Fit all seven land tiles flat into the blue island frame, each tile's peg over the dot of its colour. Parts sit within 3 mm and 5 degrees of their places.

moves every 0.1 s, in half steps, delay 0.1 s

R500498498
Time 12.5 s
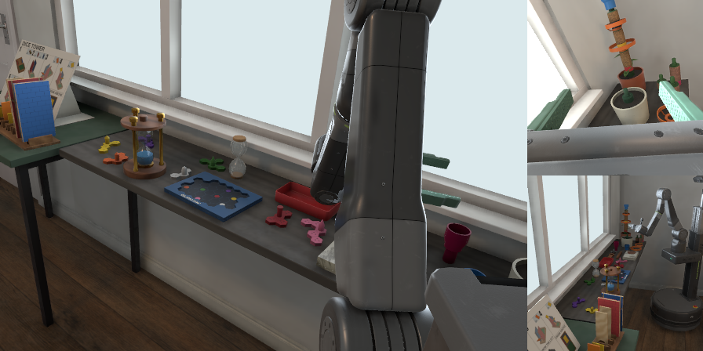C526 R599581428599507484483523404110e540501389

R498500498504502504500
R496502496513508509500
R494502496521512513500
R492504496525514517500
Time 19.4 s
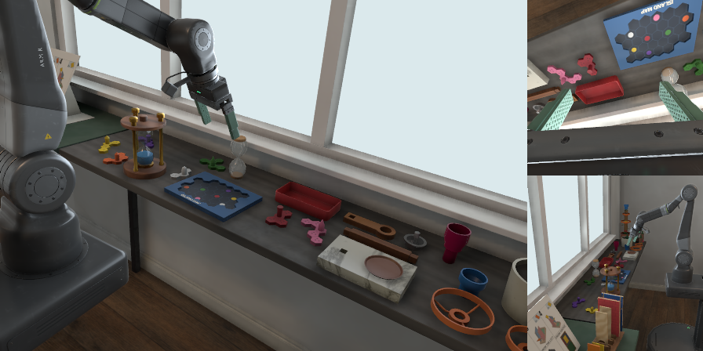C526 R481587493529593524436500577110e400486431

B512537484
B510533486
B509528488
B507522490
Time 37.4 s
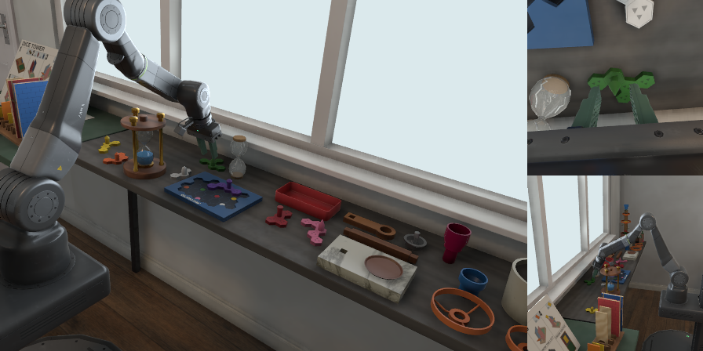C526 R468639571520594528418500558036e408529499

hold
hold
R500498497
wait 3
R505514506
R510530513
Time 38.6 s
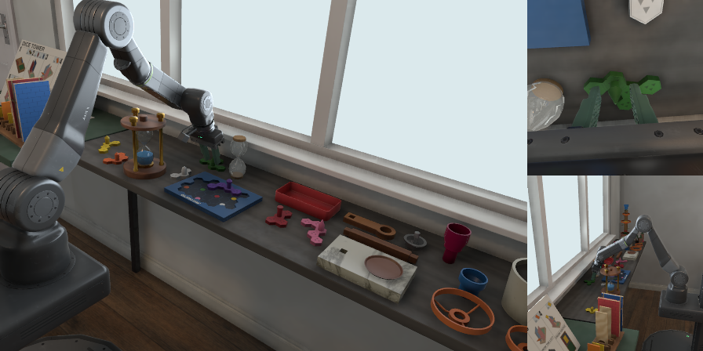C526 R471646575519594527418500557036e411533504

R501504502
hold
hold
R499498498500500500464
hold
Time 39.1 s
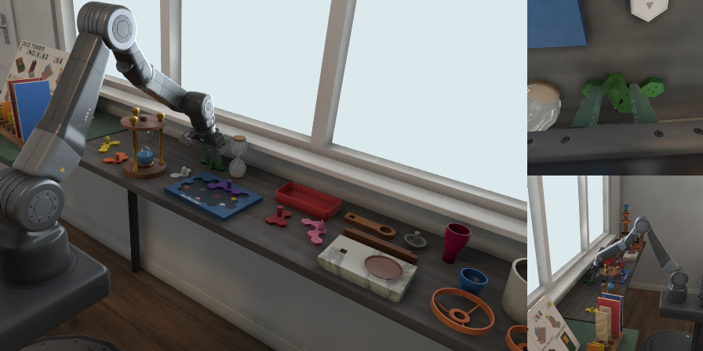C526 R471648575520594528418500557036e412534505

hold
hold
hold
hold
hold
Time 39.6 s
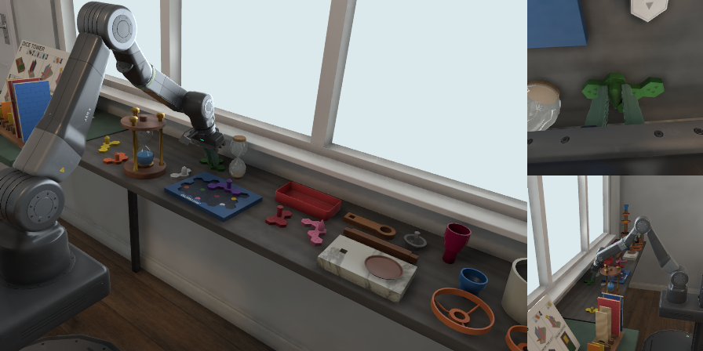C526 R471648575520594528418500557016e412534505

hold
R500474497
R501446494
R497426477500506500500
R496426452500510500500
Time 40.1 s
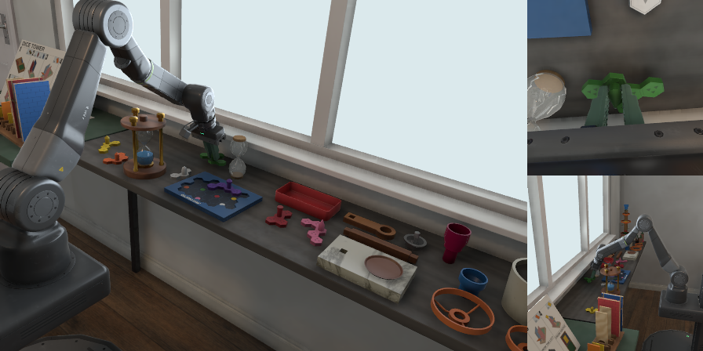C526 R471640574520594527419500558016e411532502

R495444428500514500500
R495468411500518500500
R494486404500520500500
R493496399498520501500
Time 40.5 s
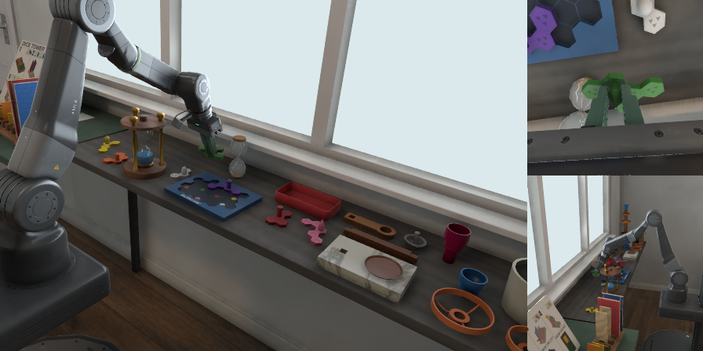C526 R470630558523594525426500567016e405523489

R493504399498520501500
R493508402500520500500
R493512419500518500500
R496516442499512498500
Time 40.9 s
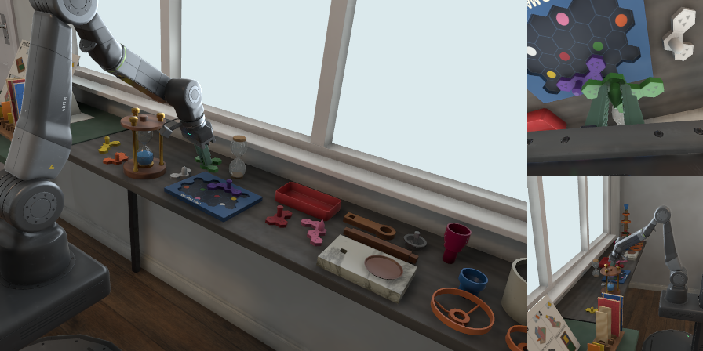C526 R469631538526594522436499577016e401518477

R497514470499506498500
hold
hold
hold
hold
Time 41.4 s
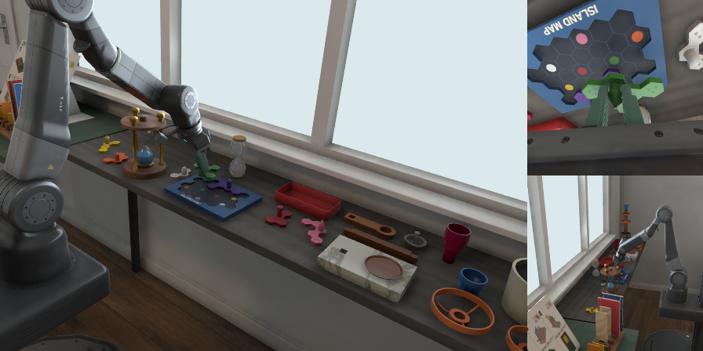C526 R468633531527594520440500580016e400517474

hold
R498514501
R497530500
R499536498
R499532498
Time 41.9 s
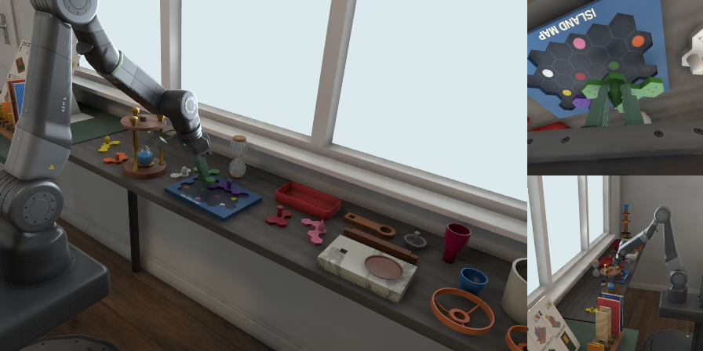C526 R468638531527594520440500580016e401518476

R500524500
R499516498
R499512498
R499512498
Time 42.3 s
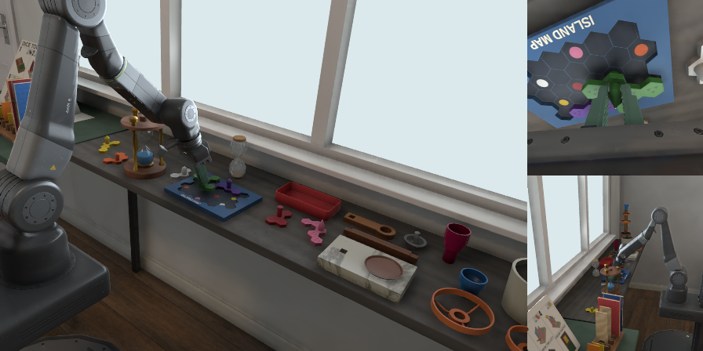C526 R468643531527594520440500580016e404519480

R500512500
R500510500
R500506500
hold
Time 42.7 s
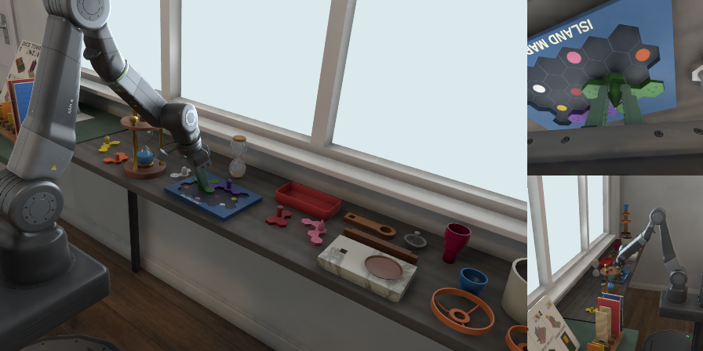C526 R468646531527594520440500580016e405520481

hold
R499500498500500500520
hold
hold
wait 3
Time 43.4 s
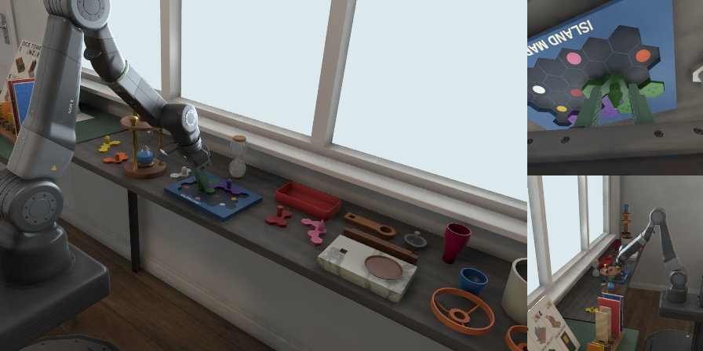C526 R468646531527594520440500580036e406521482

hold
hold
R497468500
R489440496500502500500
R459438479500512500500
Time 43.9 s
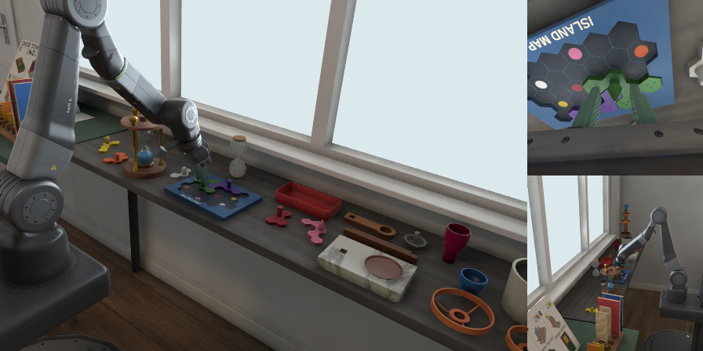C526 R468641531527594520441500580036e404520480

R428452462500520500500
R412470454502524499500
R407488451500528500500
R404498450500528500500
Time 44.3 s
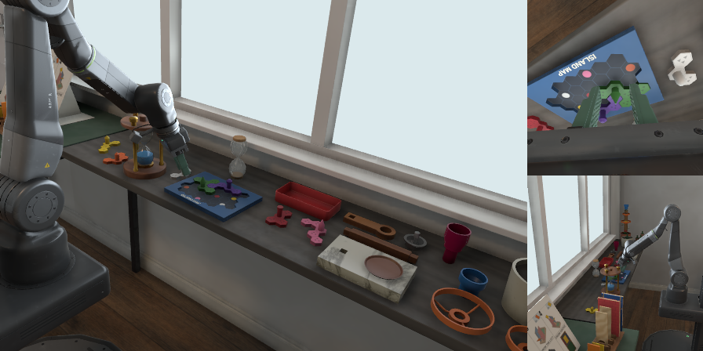C526 R452632523531594516454500589036e391514466

R402500452500528500500
R400502456500528500500
R400502461500528500500
R397500471501528502500
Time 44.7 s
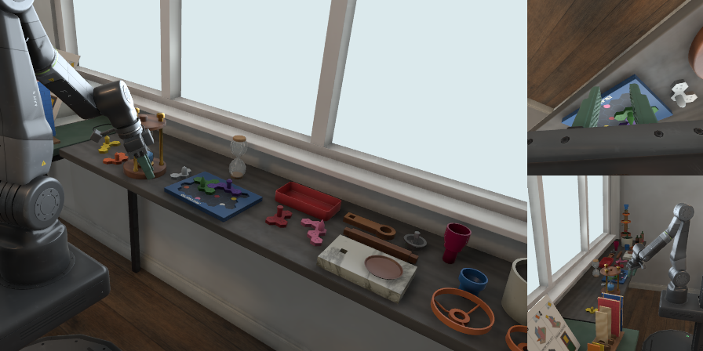C526 R430632512534593509474500597036e382512452

R395500485501528502500
R395502505498528501500
R398502525498528501500
R410502554500528503500
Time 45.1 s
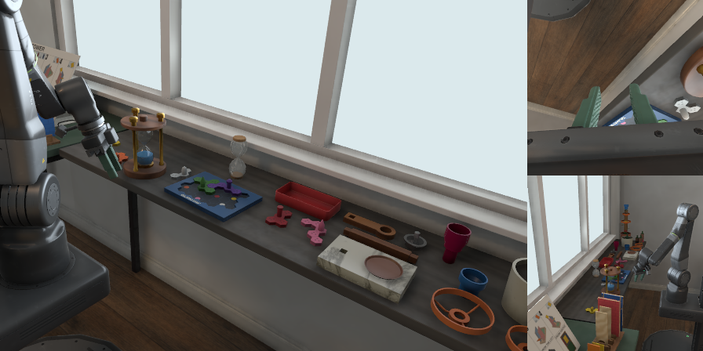C526 R407632511536593502496500600036e381512445

R426502574500528503500
R445502590498528501500
R461500600500526500500
R474500604500526500500
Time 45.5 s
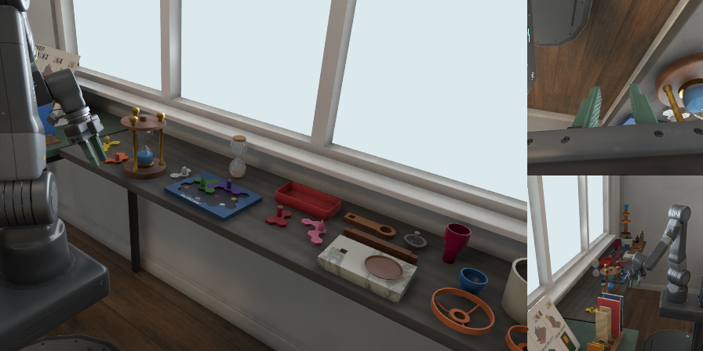C526 R393632528536593494517500599036e376513463

R481500603501528502500
R485500605501528502500
R485502605500526500500
R486506604500526500500
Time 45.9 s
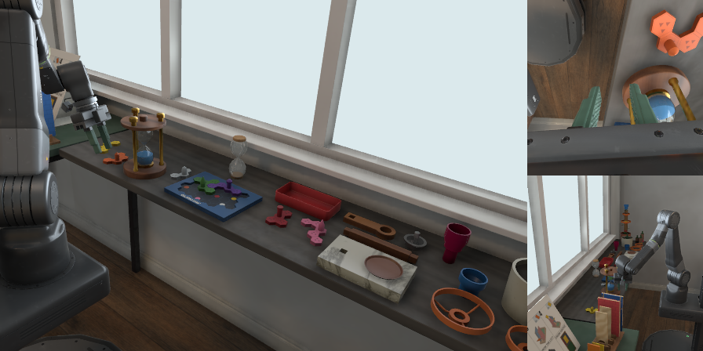C526 R388632551534593486538500593036e371519485

R490510596502526499500
R499522574502522499500
R507532548500514500500
R507524522500506500500
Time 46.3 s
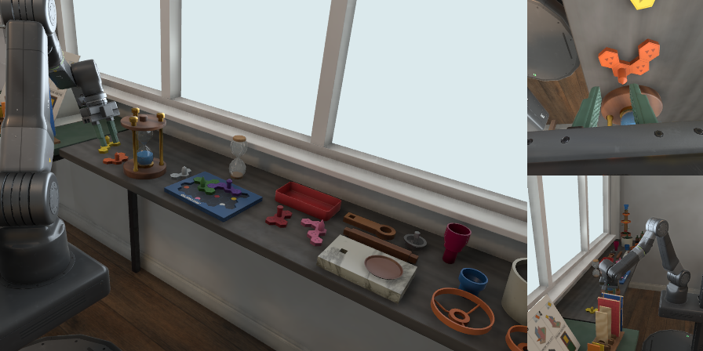C526 R387636570531593480554501584036e369529505

hold
hold
hold
hold
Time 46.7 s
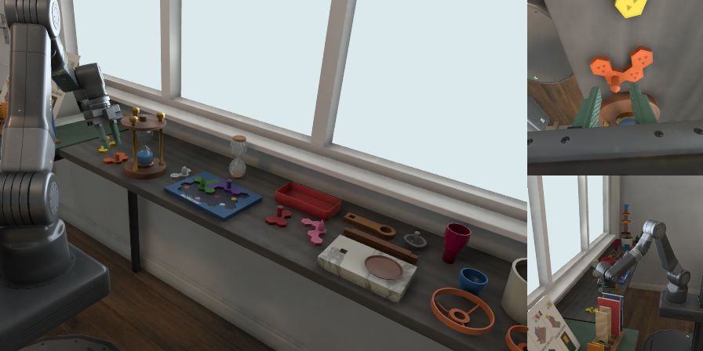C526 R387639572531593479555501583036e369532509

R510514493
R519528488
R520532487
R516530488
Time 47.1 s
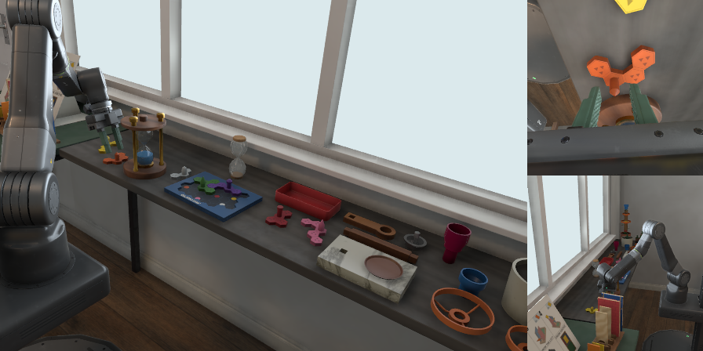C526 R390643571531593479555500584036e369532510

R511522489
R507514492
hold
R500500497
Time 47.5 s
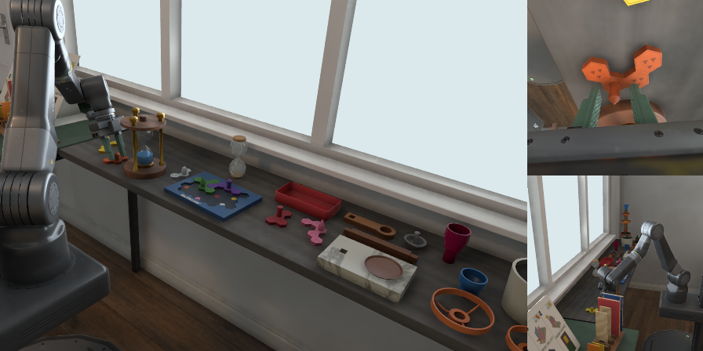C526 R392647569531593479555501584036e370533511

hold
hold
R500498497500500500464
hold
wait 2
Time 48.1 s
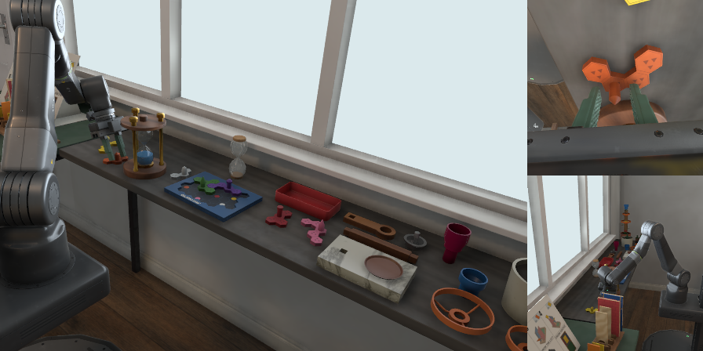C526 R392647569531593479555501584025e370533511

hold
hold
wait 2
R488472507
R473442518
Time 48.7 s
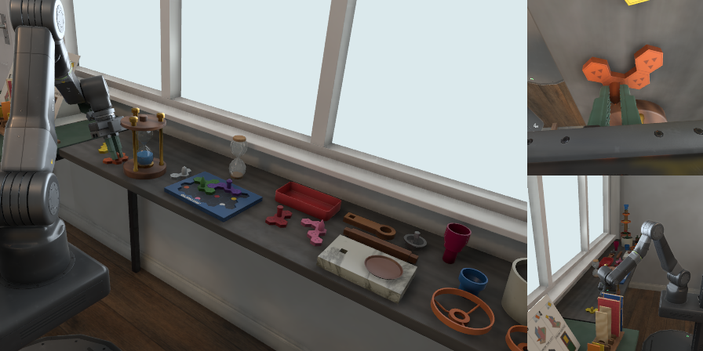C526 R392647569531593479555500584012e370533511

R461420525503496500500
R459410529500488500500
R468404534500478500500
R485406539500470500500
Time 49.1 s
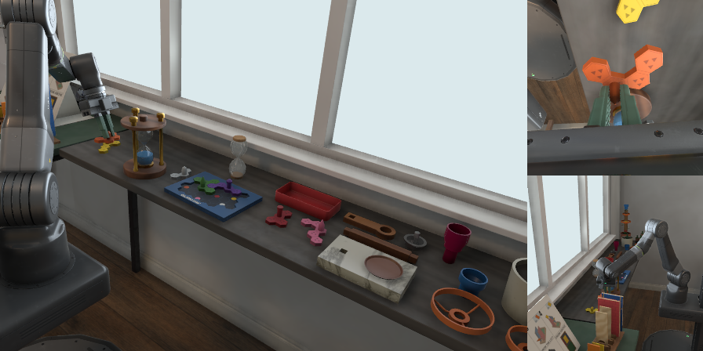C526 R383629576532593482549500587012e368530506

R510422540500466500500
R532442538500464500500
R547466532500462500500
R551482524500462500500
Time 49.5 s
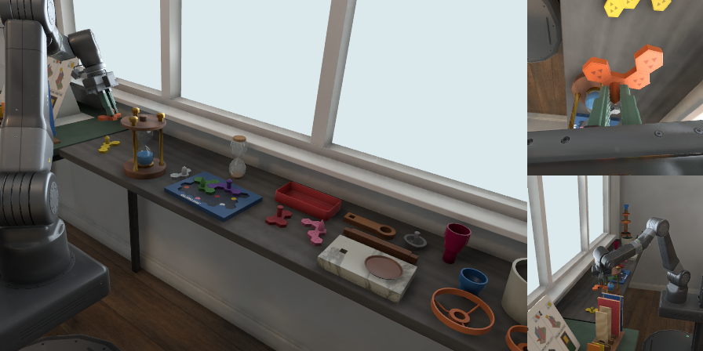C526 R387613585535593491524500597012e368529504

R553490520502462499500
R553494520502462499500
R553498517500462500500
R553500517500462500500
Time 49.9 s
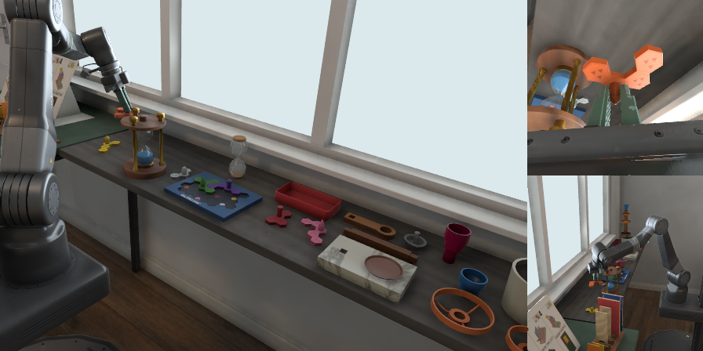C526 R398612590537593501495501600012e373527502

R552498515502462499500
R551498517502462499500
R551498517500462500500
R552498515500462500500
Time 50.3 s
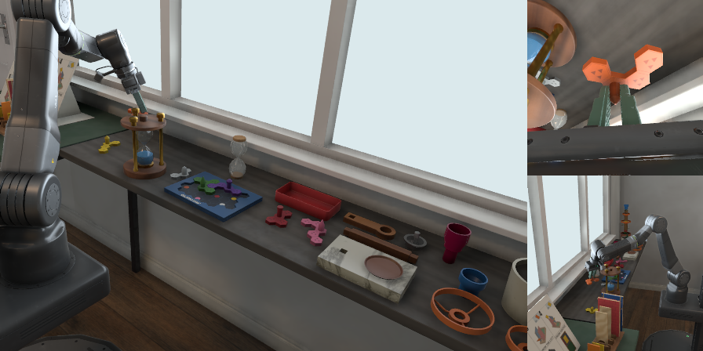C526 R410612594535593512466501594012e378526501

R554496514503462500500
R553496513501462502500
R551498511500462500500
R552498508502462499500
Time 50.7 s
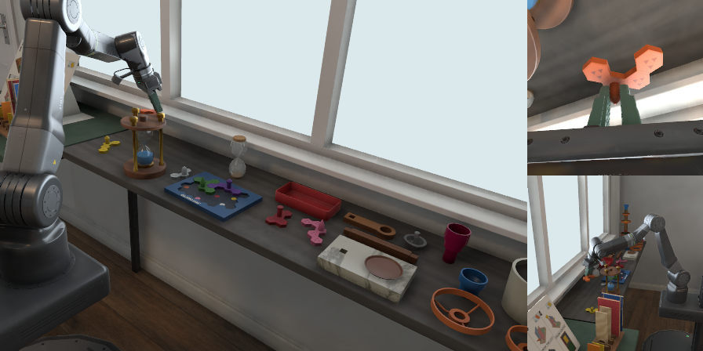C526 R422612598529593522440500580012e383526501

R551498504502462499500
R551498501500464500500
R553498500500464500500
R552498495500462500500
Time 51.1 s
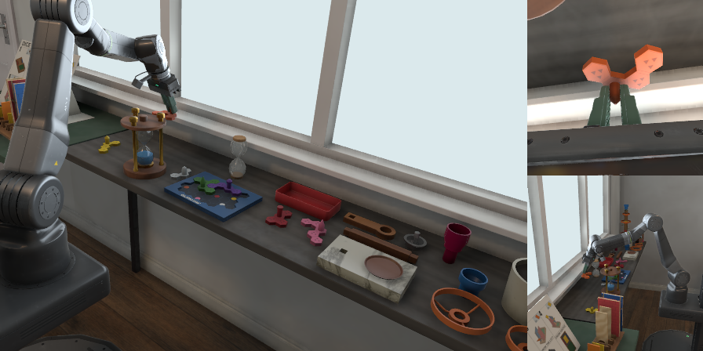C526 R433612599522593530420500560012e389526500

R550496489500462500500
R549498485499462498500
R546498477500462497500
R542498473502462499500
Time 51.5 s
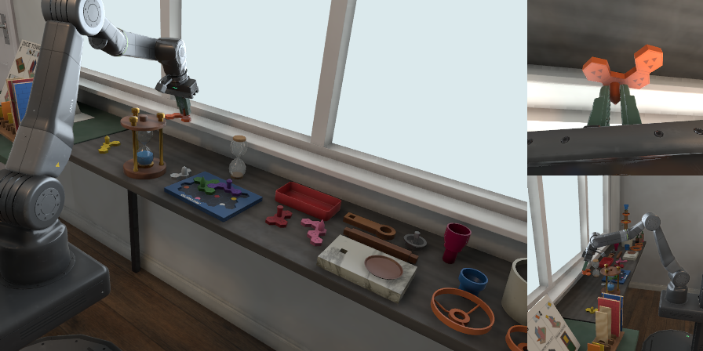C526 R443612598514593534407500537012e396527500

R536498465500462500500
R531498458500462500500
R526498452500462500500
R519498450500462500500
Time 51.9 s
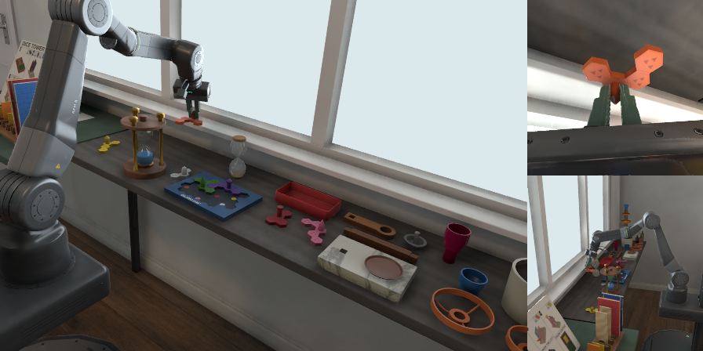C526 R452612589502593538400500505012e401525496

R513498447500462500500
R507498444499462498500
R503498442497460500500
R501500442498460501500
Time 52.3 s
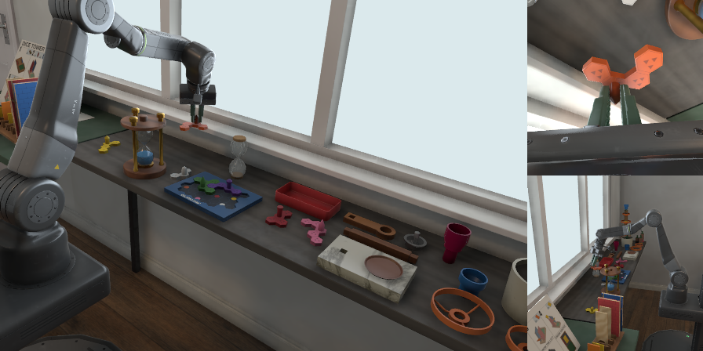C526 R455612577492593536403501476012e404523490

R499500443500462500500
R496498442500462500500
R496498442500462500500
R496500442500462500500
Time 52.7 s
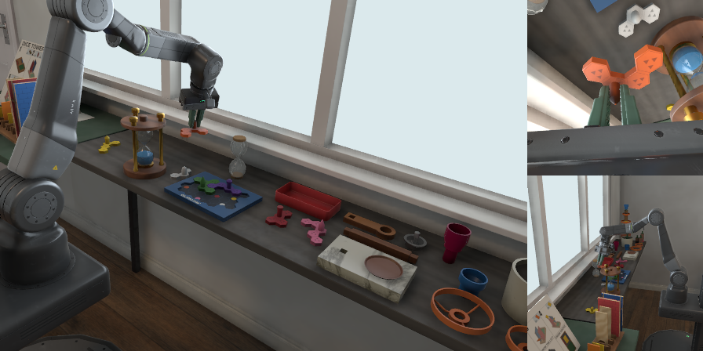C526 R455612565481593532414500448012e406522485

R496498442500462500500
R498500441500462500500
R496504440499462498500
R496508440499462498500
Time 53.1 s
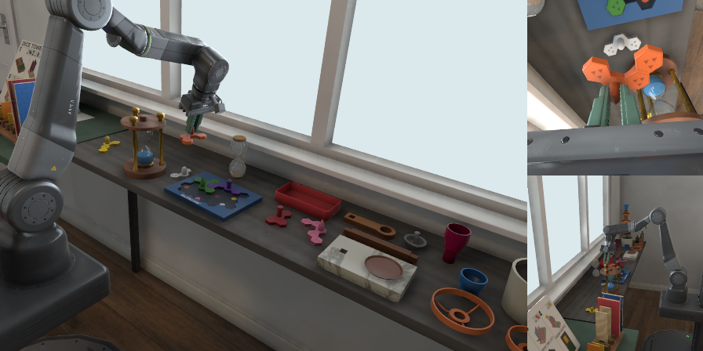C526 R454612554473593527431501428012e407520481

R498516441500462500500
R498526441498462501500
R497548444500464500500
R498566448500468500500
